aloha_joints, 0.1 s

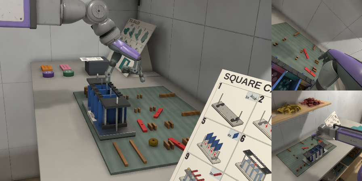R joints 0 87 45 -9 -54 15, 677 -12 960, -5 -1 -100, 98 -21 -5, 65, tips 15 -10 122, 16 103 119, 7 37 87, -9 32 78, -18 32 70. Torso joints 690. Base. Camera 288 -841 1229, 43 84 -32, 90 -44 4
[0.004, 1.524, 0.045, -0.163, -0.944, 0.262, 0.70, 0.015, -0.010, 0.122, 0.016, 0.103, 0.119, 0.007, 0.037, 0.087, -0.009, 0.032, 0.078, -0.018, 0.032, 0.070, 0.690, 0.000, 0.000, 0.000]

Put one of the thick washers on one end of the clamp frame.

[0.008, 1.523, 0.050, -0.160, -0.942, 0.257, 0.67, 0.015, -0.007, 0.122, 0.016, 0.101, 0.120, 0.007, 0.037, 0.087, -0.009, 0.031, 0.078, -0.018, 0.033, 0.071, 0.690, 0.000, 0.000, 0.000]
